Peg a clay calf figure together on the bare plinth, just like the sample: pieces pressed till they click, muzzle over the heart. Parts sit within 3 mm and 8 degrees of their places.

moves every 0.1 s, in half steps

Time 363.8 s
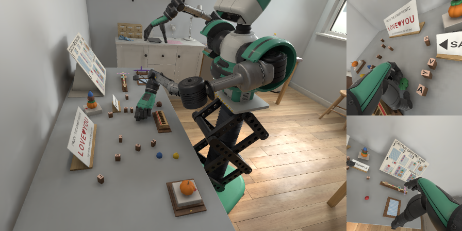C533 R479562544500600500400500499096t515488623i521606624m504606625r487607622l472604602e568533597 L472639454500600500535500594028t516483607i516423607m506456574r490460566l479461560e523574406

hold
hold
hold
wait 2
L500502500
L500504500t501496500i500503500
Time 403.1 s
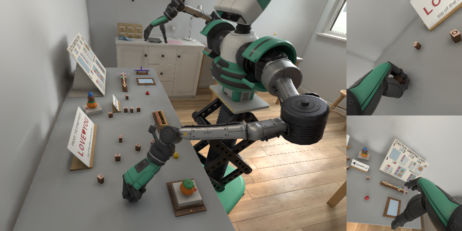C533 R479562544500600500400500499096t515488623i521606624m504606625r487607622l472604602e568533597 L484635341508598484589500545000t517452620i524443626m506446624r490457556l478459551e582557347

Lt500503500
Li499497500m500499500
Lt500502500i500496500m500499500
Li500496500
L500500500502500502500t499506502i501493500m500497500r500501502l500501501
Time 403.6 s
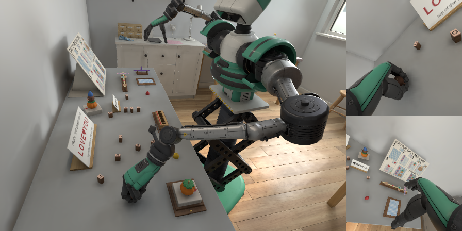C533 R479562544500600500400500499096t515488623i521606624m504606625r487607622l472604602e568533597 L484635341508598484589500545000t517456620i523439625m506442624r490457556l478459551e582557347

L500500500506500504500t499509503m500496501r500503503l500502505
L502498498512500505500t499512503i501494500m500494501r500502506l500501504
L502498496518500509500t499510502i501496500r500501504l500501503
L502498494522500511500t499508501m500495501r500500503l501501503
L502498496522500511500t499505501i500501500r500500502
